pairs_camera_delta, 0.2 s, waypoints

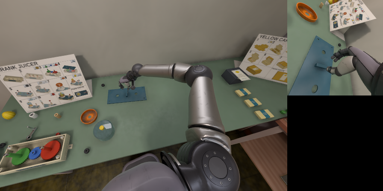R -125 -51 705, 0 57 82, -95 -26 18, 26, tips 13 20 105, 20 59 105, 5 59 105, -8 34 56. Base. Head -22 55. Camera 635, 0 -57 -82

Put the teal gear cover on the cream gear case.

position x=-1 y=+8 z=+13 rotation rx=-0.1 ry=-6.6 rz=-9.4 grip=+1 thumb thumb_x=+0 thumb_y=-1 thumb_z=+0 index index_x=+0 index_y=+0 index_z=+0 middle middle_x=+0 middle_y=+0 middle_z=+0 ring ring_x=+0 ring_y=+0 ring_z=+0 | base forward=+0 left=+0 turn_left=+0.0 | head pan=+0.1 tilt=-0.1
